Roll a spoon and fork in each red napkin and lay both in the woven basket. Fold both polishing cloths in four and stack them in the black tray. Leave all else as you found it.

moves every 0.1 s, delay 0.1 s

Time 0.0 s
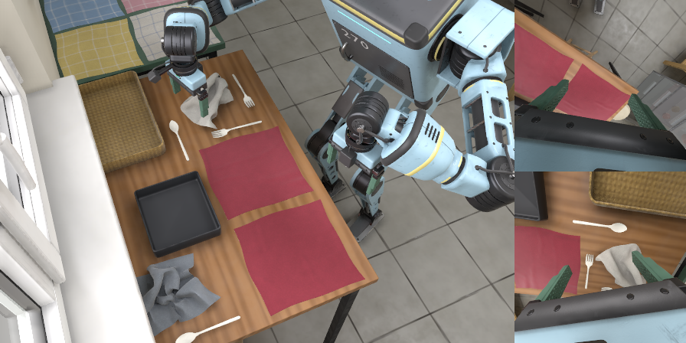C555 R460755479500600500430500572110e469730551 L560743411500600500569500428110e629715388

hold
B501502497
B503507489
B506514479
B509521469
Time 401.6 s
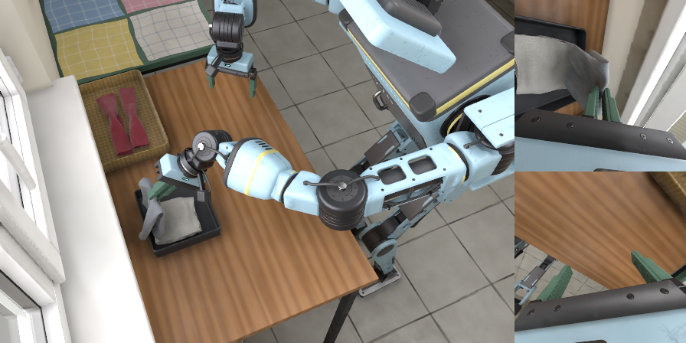C555 R487753489500600500404500529108e506703565 L443755404429568480434427481008e547710375

L517507504500501499500
L516508504
L515510504
L514511504
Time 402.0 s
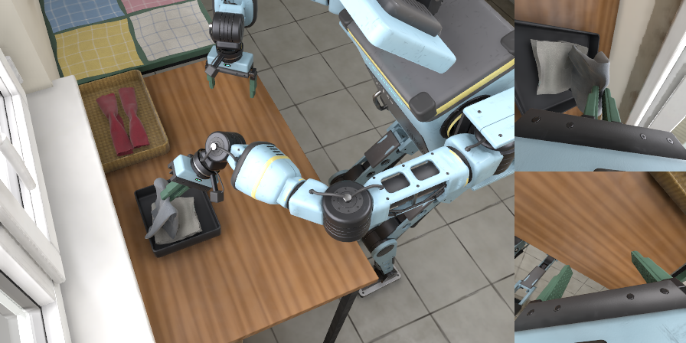C555 R487753489500600500404500529108e506703565 L450758406430568481434427482008e550712370

L513511503
L513511503500501499500
L513512503
L512513502
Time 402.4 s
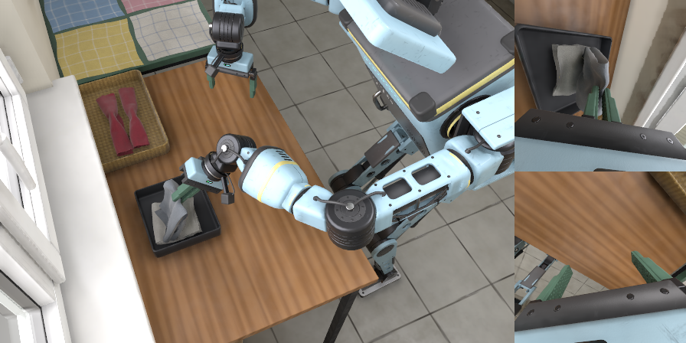C555 R487753489500600500404500529108e506703565 L456763408430569482433427483008e552715367

L511515503500501499500
L509515502
L508516502
L507515502e503506498
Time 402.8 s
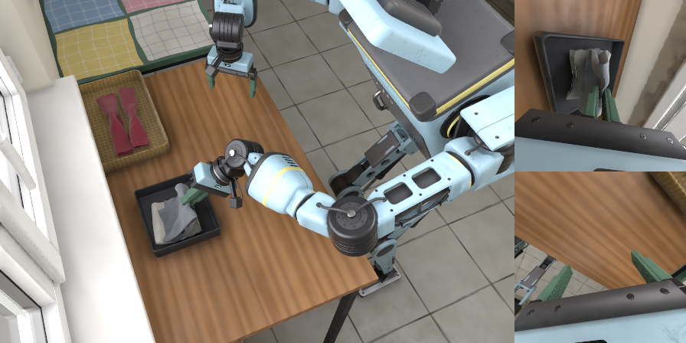C555 R487753489500600500404500529108e506703565 L460769409430570482433428483008e553718365

L506513501e501503499
L504510500
L501505500
L500502500
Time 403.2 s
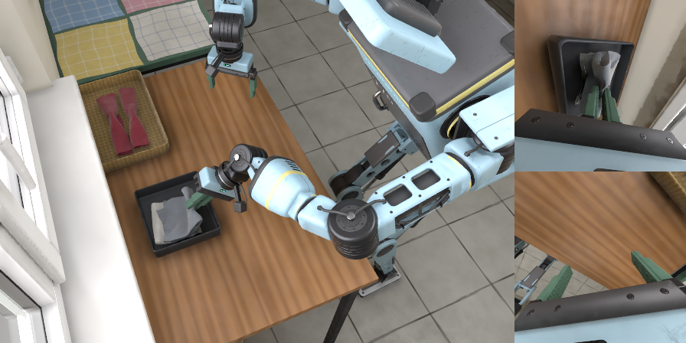C555 R487753489500600500404500529108e506703565 L462774409430569483433428483008e554720365

hold
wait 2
L499495500
L497489500
L494483499
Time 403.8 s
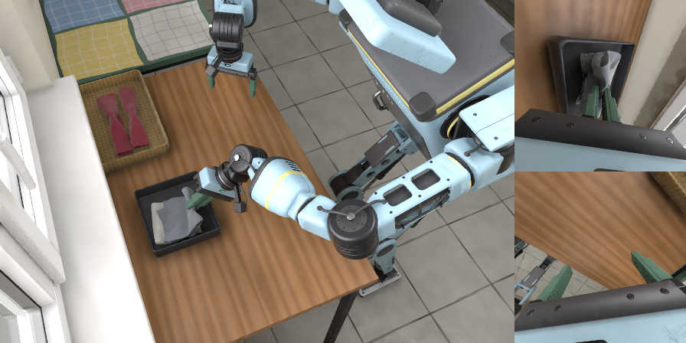C555 R487753489500600500404500529108e506703565 L462774409430569483433428483008e554720365

L492481499
L491480498
L490481498
L488481497500499501500
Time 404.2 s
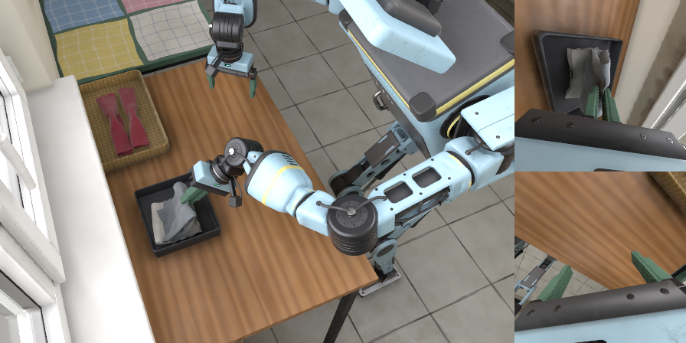C555 R487753489500600500404500529108e506703565 L459766409430570483432428483008e553716365

L486482496
L485483496500499501500
L484483496
L484483496500500501500
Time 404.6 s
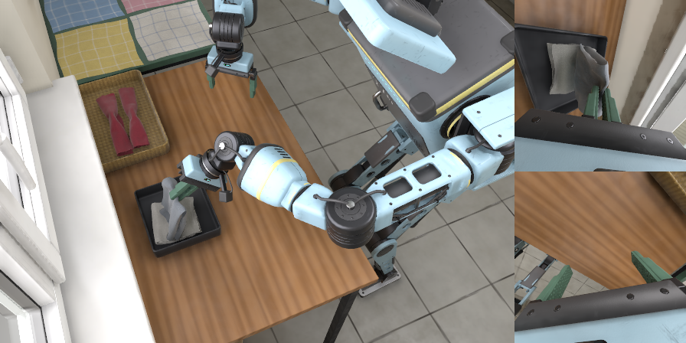C555 R487753489500600500404500529108e506703565 L453759407430569482433428482008e551713367

L483484496
L482486495500499501500
L482488495
L481491495499499501500e494492515
